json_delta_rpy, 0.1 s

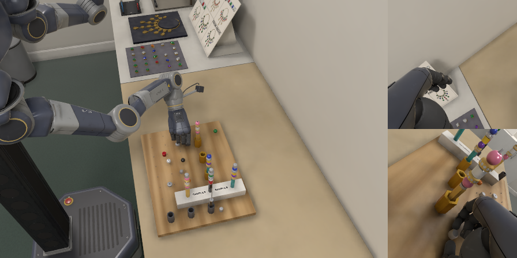R 532 -24 16, 4 -3 -100, 0 -100 3, 10, tips 17 29 106, 18 64 108, 7 43 74, -10 41 66, -22 39 59. L 505 339 416, 0 0 -100, -100 0 0, 96, tips 15 12 123, 21 -106 124, 4 -106 125, -13 -107 122, -28 -104 102. Base. Camera 390 -814 974, 15 65 -74, 97 -23 -1

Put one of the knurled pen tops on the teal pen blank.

{"right": {"grip": 0.04, "index": {"index_x": -0.8, "index_y": -1.2, "index_z": 0.1}}}
